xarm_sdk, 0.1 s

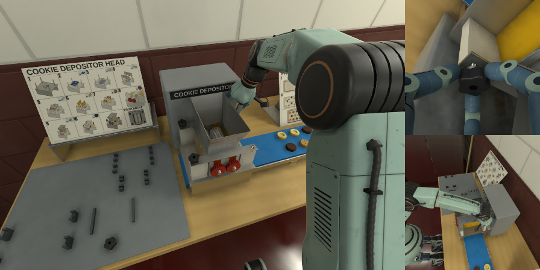R 570 -97 1002, 24 17 -96, -15 98 14, 30, tips 0 -23 147, 21 11 146, -19 11 147. Base. Camera 56 186 1437, 68 -21 -70, -29 -96 0
arm.set_servo_cartesian([570.3, -97.1, 1002.4, 171.6, 14.9, -173.7])
arm.set_gripper_position(179)
arm.move_thumb(0.0, -22.6, 146.8)
arm.move_index(21.1, 11.2, 146.0)
arm.move_middle(-19.1, 11.4, 147.2)
base.move(0.0, 0.0, 0.0)

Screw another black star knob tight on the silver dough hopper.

arm.set_servo_cartesian([569.8, -97.1, 1002.5, 171.7, 14.9, -178.0])
arm.set_gripper_position(86)
arm.move_thumb(0.0, -8.8, 140.8)
arm.move_index(8.1, 1.1, 139.5)
arm.move_middle(-6.1, 1.0, 140.5)
base.move(0.0, 0.1, 0.0)
